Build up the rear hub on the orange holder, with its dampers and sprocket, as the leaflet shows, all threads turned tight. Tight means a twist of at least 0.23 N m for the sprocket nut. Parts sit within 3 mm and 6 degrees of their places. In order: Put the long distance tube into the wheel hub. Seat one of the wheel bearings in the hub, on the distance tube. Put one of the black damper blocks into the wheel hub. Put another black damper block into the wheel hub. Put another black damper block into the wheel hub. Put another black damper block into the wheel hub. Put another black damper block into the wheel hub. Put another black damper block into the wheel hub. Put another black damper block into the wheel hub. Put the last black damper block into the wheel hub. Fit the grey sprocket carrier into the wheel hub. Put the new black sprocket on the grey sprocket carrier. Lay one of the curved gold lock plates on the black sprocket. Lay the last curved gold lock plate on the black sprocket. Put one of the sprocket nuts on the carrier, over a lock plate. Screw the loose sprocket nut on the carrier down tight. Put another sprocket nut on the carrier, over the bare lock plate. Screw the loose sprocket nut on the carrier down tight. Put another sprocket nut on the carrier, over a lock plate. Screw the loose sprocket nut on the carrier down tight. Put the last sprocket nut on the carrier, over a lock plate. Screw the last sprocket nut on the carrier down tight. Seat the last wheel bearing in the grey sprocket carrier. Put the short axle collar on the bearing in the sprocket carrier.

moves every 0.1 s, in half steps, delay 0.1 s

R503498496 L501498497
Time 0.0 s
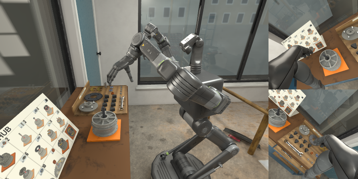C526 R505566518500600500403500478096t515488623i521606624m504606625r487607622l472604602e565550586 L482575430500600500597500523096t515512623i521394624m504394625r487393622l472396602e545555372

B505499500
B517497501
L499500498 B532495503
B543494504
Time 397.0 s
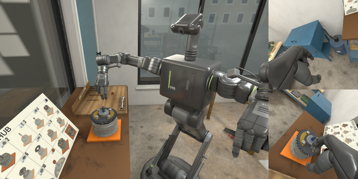C526 R454609458500600499496499400038t515520624i524573625m506573625r490540565l479539559e483576552 L573580324499600500573500568033t515486624i515420625m506457574r490460566l479461560e659571341

R494530622503522501500t500498500i500502500m500502500r500500501
R495534623503522501500e607554553
R495534623500522500500m500501500l500500501e608554542
R493532620500522500500e600544530
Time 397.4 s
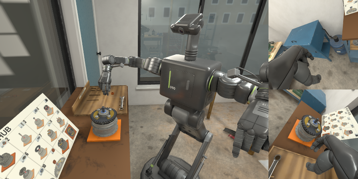C526 R453616483500600499481499402042t515519624i524575625m507575625r490540566l479539559e504586563 L573580324499600500573500568033t515486624i515420625m506457574r490460566l479461560e660571341

R492534623502522499500e594534522
R493532620502520499500e586528515
R494532622502522499500e581526509
R492532623502522499500
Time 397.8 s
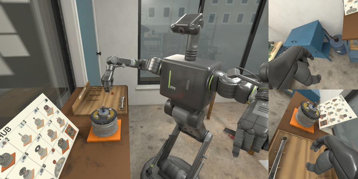C526 R452622508500600499466499406042t515518624i524575625m507575625r490540566l479539560e523593567 L573580324499600500573500568033t515486624i515420625m506457574r490460566l479461560e659571341

R493532620503522501500
R494532622503522501500
R496534621502520499500e544514498
R495540610500516500500
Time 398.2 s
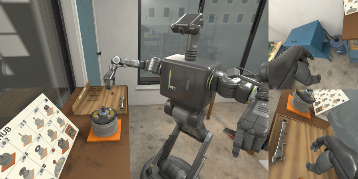C526 R451629533500600500452500412042t515518624i524575625m507575625r490540566l479539560e534595567 L573581324499600500573500568033t515486624i515420625m506457574r490460566l479461560e659571341

R494546590500512500500
R496544554
R497536521
R498520501
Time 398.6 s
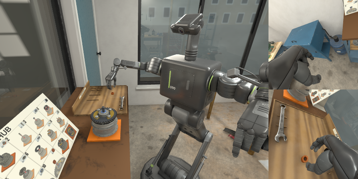C526 R450638546500600499447499415042t515518624i524575625m507575625r490540566l479539560e536598567 L573580325499600500573500568033t515486624i515420625m506457574r490460566l479461560e659571341

R498506496
hold
hold
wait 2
R498498496
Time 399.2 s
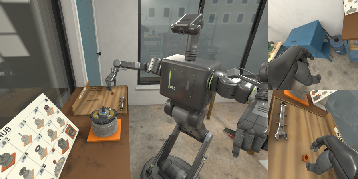C526 R450639546500600500448500415042t515518624i524575625m507575625r490540566l479539560e536598566 L573580324499600500573500568033t515486624i515420625m506457574r490460566l479461560e659571341

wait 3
R498506496
R498518496
R498538496500502500500
R499548498
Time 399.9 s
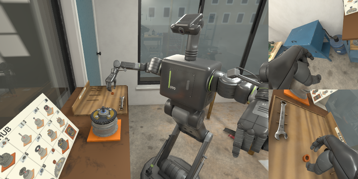C526 R450643545500600500447500415042t515518624i524575625m507575625r490540566l479539560e536599566 L573580324499600500573500568033t515486624i515420625m506457574r490460566l479461560e659571341

R499544498
R497530499e501516493
R499514498e502512495
hold
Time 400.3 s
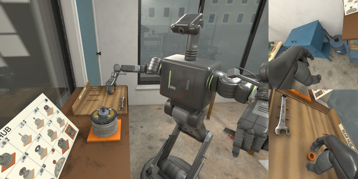C526 R450650545500600500447499415042t515518624i524575625m507575625r490540566l479539560e536602565 L573580324499600500573500568033t515486624i515420625m506457574r490460566l479461560e659571341

hold
R499498498
hold
Rt500505500i500495500m500495500
hold
Rt500505500i500495500m500495500
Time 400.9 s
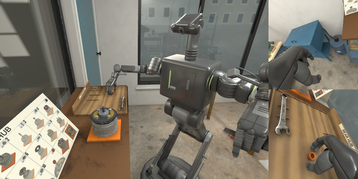C526 R450650545500600500447500415037t515521624i524573625m507573625r490540566l479539560e536602565 L573580324499600500573500568033t515486624i515420625m506457574r490460566l479461560e659571341

Rt500504500i500495500m500495500
Rt500504500i500495500m500495500
Rt500504500i500495500m500495500
Rt500504500i500495500m500495500
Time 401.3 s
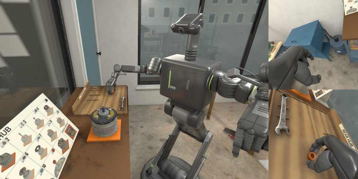C526 R450650545500600500447500415026t515526624i524566625m506566625r490540566l479539560e536602565 L573580324499600500573500568033t515486624i515420625m506457574r490460566l479461560e659571341

Rt500504500i500495500m500495500
Rt499500500i500495500m499500500
Rt500503499i500499499m500498499
Rt501511497i499497498m500496498r500500498l500500498
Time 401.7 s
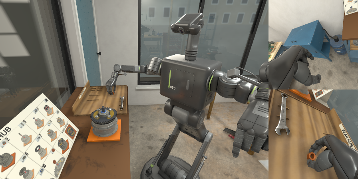C526 R450650545500600500447500415022t515527625i524562626m506564626r490540566l479539560e536602565 L573580324499600500573500568033t515486624i515420625m506457574r490460566l479461560e659571341

Rt502517495i499494498m500493497r500500497
R499492498t501513497i499495499m500494498r500500497l501500497
R499476498i499494499r500500497
R499452489i499494498m500493498r500500497l501501497
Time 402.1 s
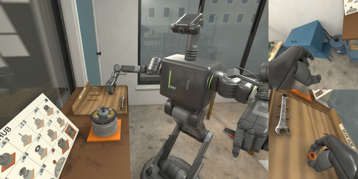C526 R450649545500600500447500415019t515529624i524563625m507564625r490540563l479539557e536602565 L573580324499600500573500568033t515486624i515420625m506457574r490460566l479461560e659571341

R499428471502498499500r500500497
R502420441502496499500t502513496i499494498m499493497r500500497l500500498
R503432409500492500500r500500497l500500498e487482506
R503448386500488500500t502514496l500500498e477492503
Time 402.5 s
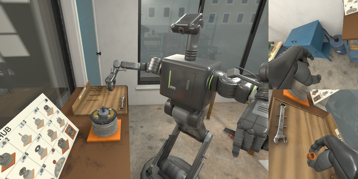C526 R450636538500600500448500414019t515529624i524562625m506563625r490540560l479540554e535597567 L573580325499600500573500568033t515486624i515420625m506457574r490460566l479461560e659571341

R502456376500486500500i499494498r500501498l500501498e462492501
R503458373500486500500i499493498e453488501
R504460375499486498500t501515496m500493497r499501499l500501499e442482500
R504460375499484498500t501516495i499492497m500492497r499501499e432478498
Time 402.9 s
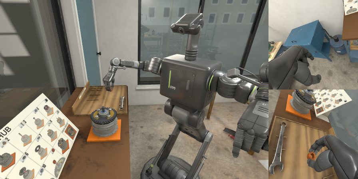C526 R452627513500600501457501410019t515529624i524562625m506563625r491541558l479541552e525594567 L573580324499600500573500568033t515486624i515420625m506457574r490460566l479461560e659571341

R503458377499484498500l500501499e423476494
R504458375498484501500r500501499e415474487
R504458375498486501500t502516495i498493498r500501499e407466480
R504460375500486500500e397462469
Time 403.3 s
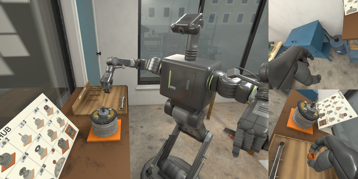C526 R453619489500600501467501406018t515529624i524562625m506563625r490542556l478542551e508588564 L573581324499600500573500568033t515486624i515420625m506457574r490460566l479461560e659571341

R502460376500486500500
R504460375500484500500
R504460375498484501500
R504466375497486499500
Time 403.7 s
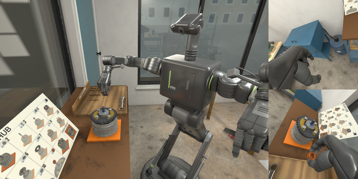C526 R454611464500600501477501403018t515530624i524562625m506563625r490542556l478542551e486577554 L573580324499600500573500568033t515486624i515420625m506457574r490460566l479461560e659571341

R503472373497486499500
R504482375500488500500
R504490384500490500500
R502498403498494501500e448460423
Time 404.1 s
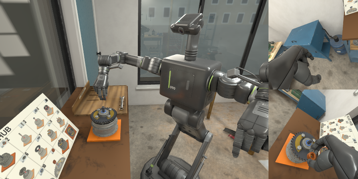C526 R455606439500600501486501401018t515530624i524562625m506563625r490542556l478542551e468566535 L573581324499600500573500568033t515486624i515420625m506457574r490460566l479461560e660571341

R501500435e469474448
R500498464e485482470
R500498487
hold
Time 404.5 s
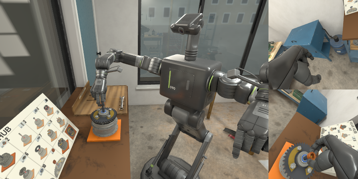C526 R456606426500600501488501401018t515530624i524562625m506563625r490542556l478542551e464562527 L573581324499600500573500568033t515486624i515420625m506457574r490460566l479461560e659571341

hold
hold
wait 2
R499498503
hold
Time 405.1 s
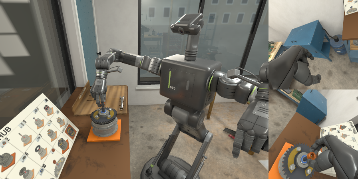C526 R456606426500600500488500401018t515530624i524562625m506563625r490542556l478542551e464562528 L573581324499600500573500568033t515486624i515420625m506457574r490460566l479461560e659571341

R501500502
hold
hold
hold
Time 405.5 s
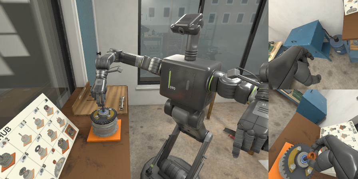C526 R456607427500600500488500401018t515530624i524562625m506563625r490542556l478542551e464562528 L573581324499600500573500568033t515486624i515420625m506457574r490460566l479461560e659571341

R498508501
R498518501498500501500
R498534501
R499544503498500501500
R499542503
